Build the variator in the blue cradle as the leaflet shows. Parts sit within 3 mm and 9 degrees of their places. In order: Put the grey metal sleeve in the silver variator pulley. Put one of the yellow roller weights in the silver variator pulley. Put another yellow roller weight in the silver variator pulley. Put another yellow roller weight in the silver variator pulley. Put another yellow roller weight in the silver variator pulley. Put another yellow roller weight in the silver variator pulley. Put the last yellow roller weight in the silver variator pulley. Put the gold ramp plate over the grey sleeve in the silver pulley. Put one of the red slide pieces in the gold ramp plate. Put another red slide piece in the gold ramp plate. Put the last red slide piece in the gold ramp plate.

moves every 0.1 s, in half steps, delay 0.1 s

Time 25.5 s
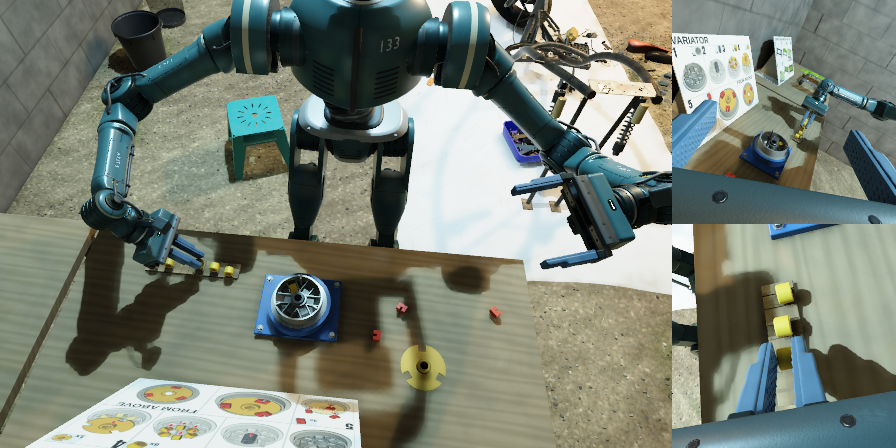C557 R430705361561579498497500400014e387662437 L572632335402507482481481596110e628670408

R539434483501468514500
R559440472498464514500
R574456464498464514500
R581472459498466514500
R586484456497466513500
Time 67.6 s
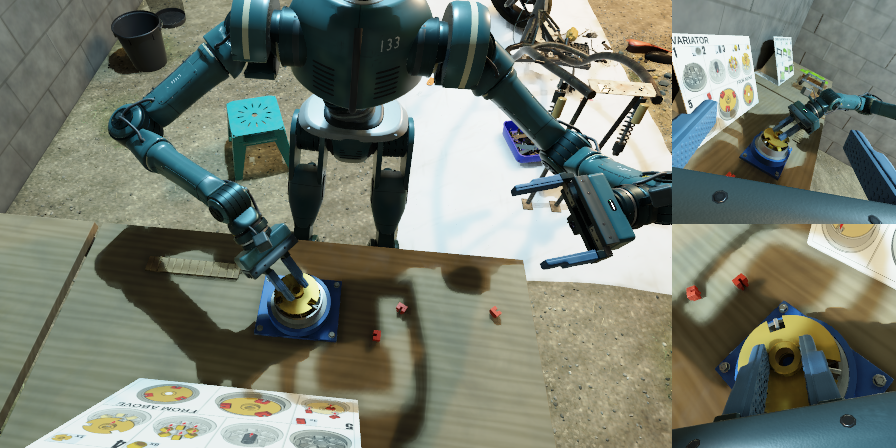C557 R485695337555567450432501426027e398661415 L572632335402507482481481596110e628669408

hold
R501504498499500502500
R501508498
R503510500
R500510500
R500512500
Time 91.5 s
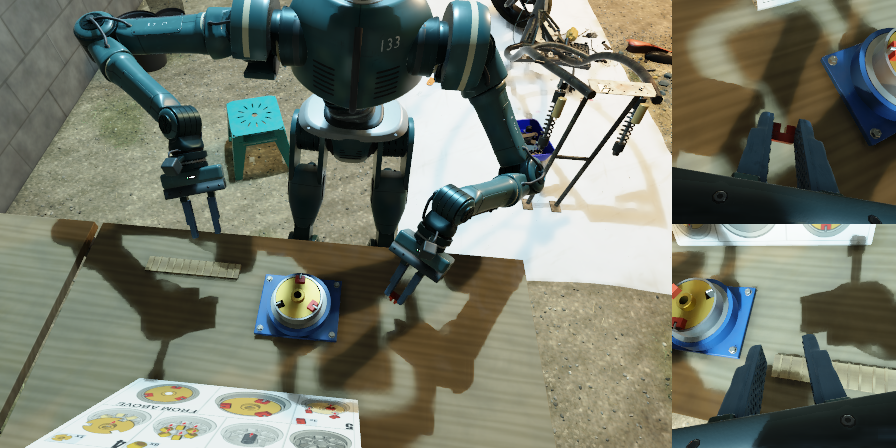C557 R439681361517571432403500476032e379636455 L527694336454574451427500568020e607686402

L396470497500520500500
L392484499500520500500
L392494499500520500500
L392498499500520503500
L392500499500520503500
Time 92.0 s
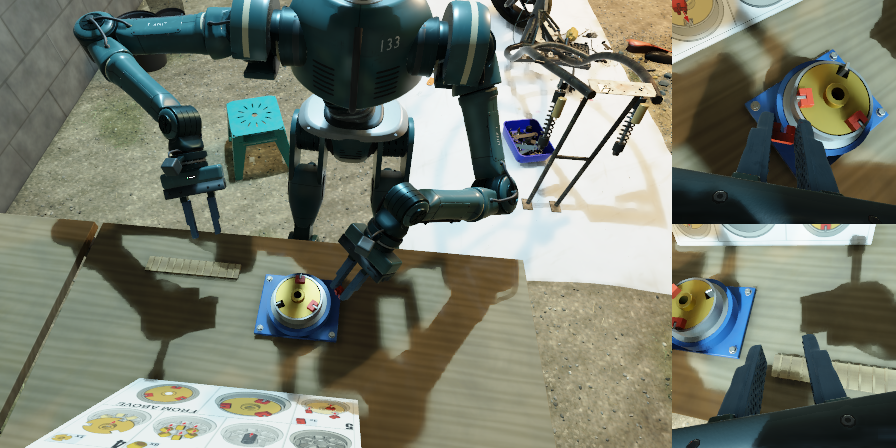C557 R439682361517571432403500476032e379636455 L497690335445574461442500581020e586684389

L401502498500520500500e422490477
L415506497500520500500
L438512499499518502500
L463518500499514502500
L483516501500510500500
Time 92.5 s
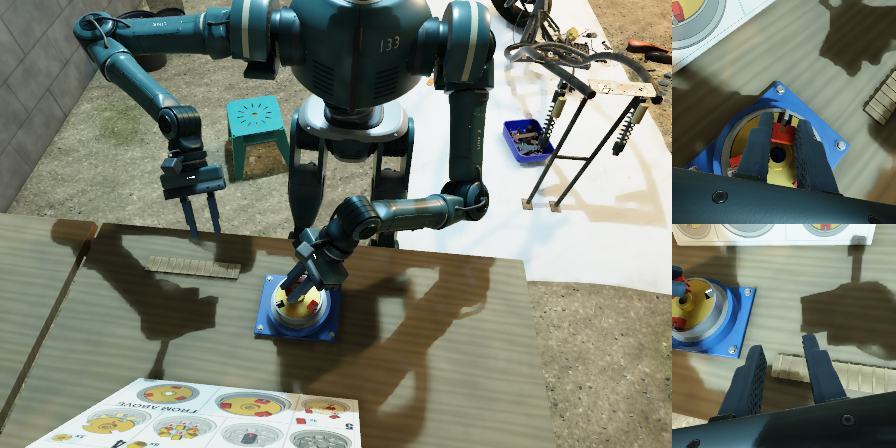C557 R439681361517571432403500476032e379636455 L477693335440574471457500590020e571681385

L494508500
hold
hold
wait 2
L497500497
L493500496
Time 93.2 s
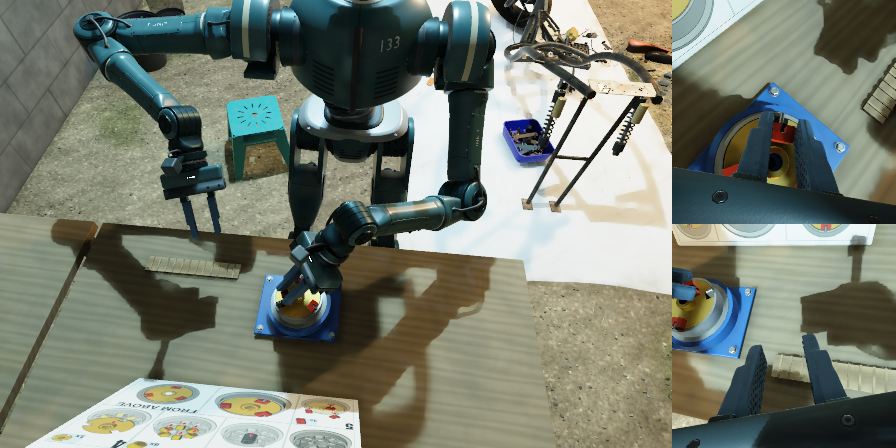C557 R439681361517571432403500476032e379636455 L476694335439574472458500591020e570681385

L490500496
L491502495499498502500
L491502495
L493504496502498501500
L496506499
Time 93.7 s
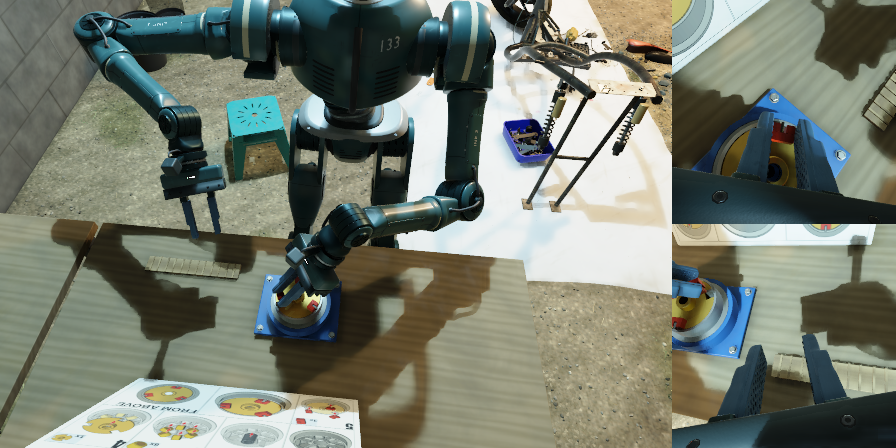C557 R439681361517571432403500476032e379636455 L474694334439574471458500591020e568681385

L498510499
L500512500
L500510500
L501510498
L501510498
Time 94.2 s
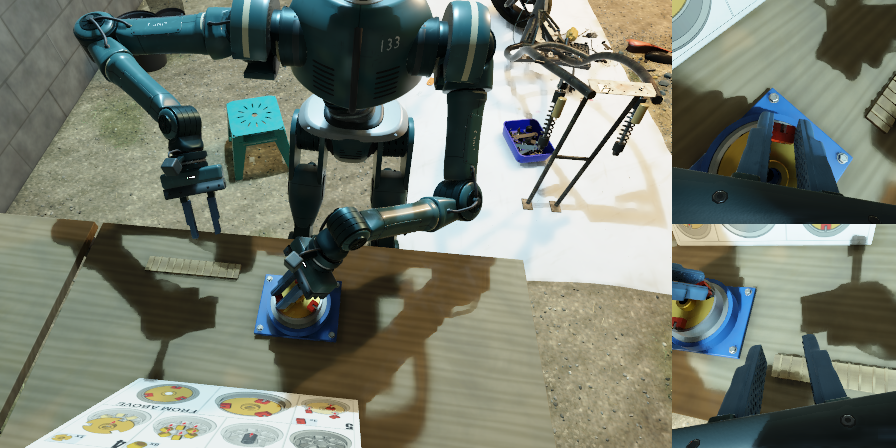C557 R439681361517571432403500476032e379636455 L473696334439574472457499590020e568682385

L500510500
L500508500
L500506500
hold
hold
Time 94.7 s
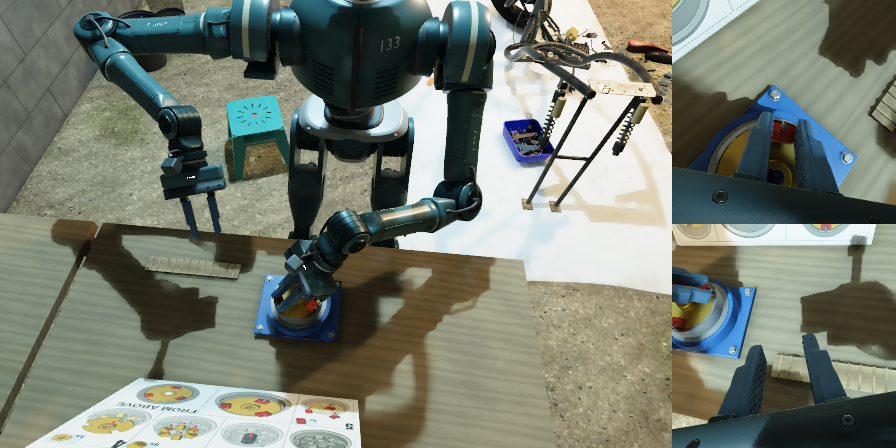C557 R439681361517571432403500476032e379636455 L473699334439574472457499590020e568683386

hold
L500498500500500500521
hold
hold
hold
hold
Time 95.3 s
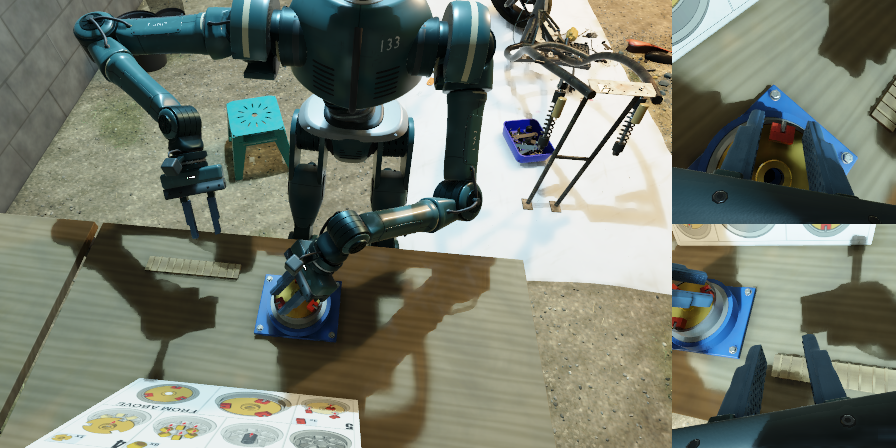C557 R439681361517571432403500476032e379636455 L474698334439574472457499590041e568682386

hold
L500492500
L500478500
L508458507499496502500
L522438517499488502500
L539432529499480502500
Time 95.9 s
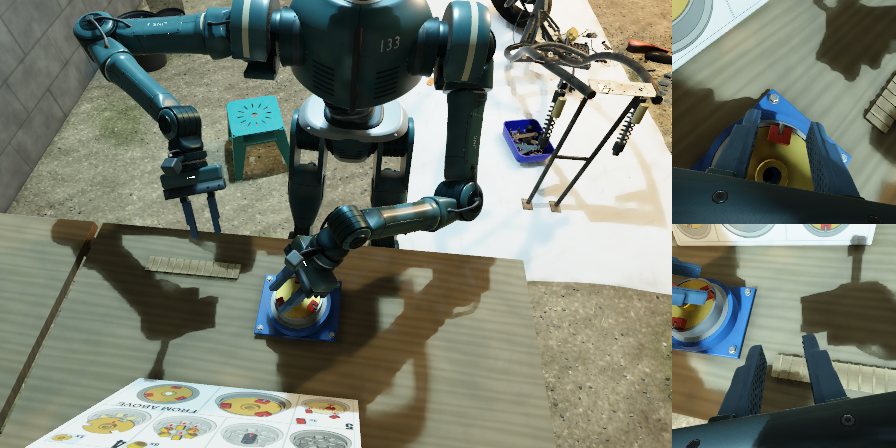C557 R439682361517571432403500476032e379636455 L475692335439573470455500589041e570681384

L551434539497472503500e526510507
L552448540497470503500e524514513
L543466533497476503500
L527482518499486502500
L512496508
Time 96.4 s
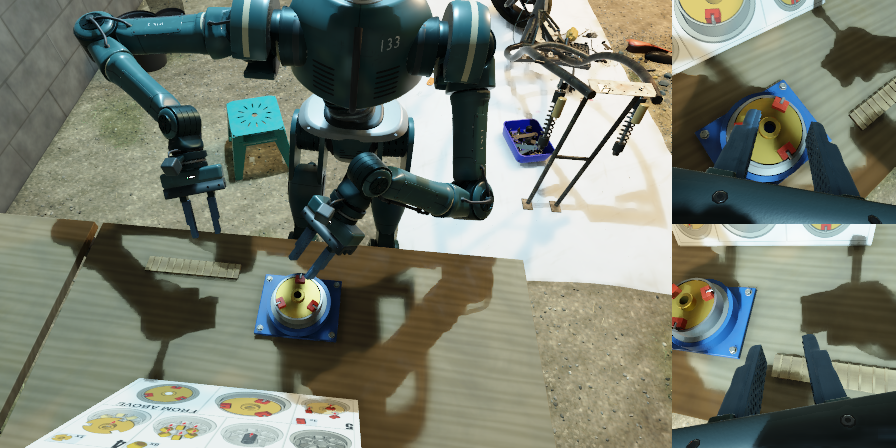C557 R439681361517571432403500476032e379636455 L487677344445570455436500577041e576683386

hold
hold
hold
hold
L499500502
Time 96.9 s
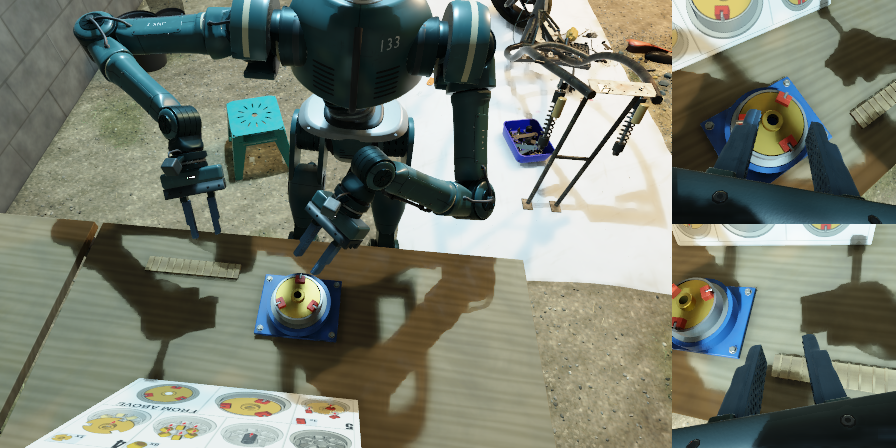C557 R439682361517571432403500476032e379636455 L488677344446571454435500576041e576683386

hold
hold
hold
hold
hold
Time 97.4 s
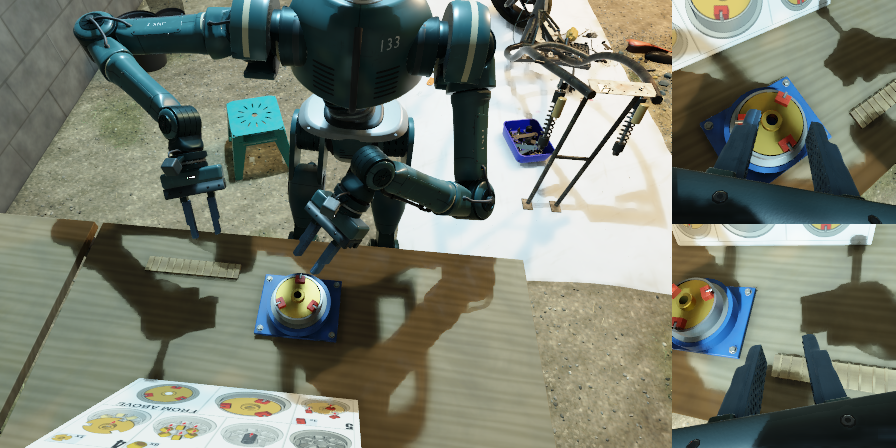C557 R439681361517571432403500476032e379636455 L488677344446571454435500576041e576683386

done
